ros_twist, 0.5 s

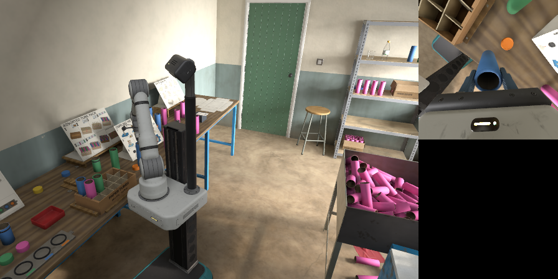R -197 -404 222, 0 -1 -100, -54 -84 1, 53. Base. Camera 837 917 1057, -73 -53 -43, -59 81 1

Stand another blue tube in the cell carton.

twist: {linear: {x: 0.076, y: 0.018, z: 0.181}, angular: {x: 0.00, y: 0.00, z: 0.00}}
gripper: {position: 0.051}
cmd_vel: {linear: {x: 0.000, y: 0.000}, angular: {z: 0.000}}
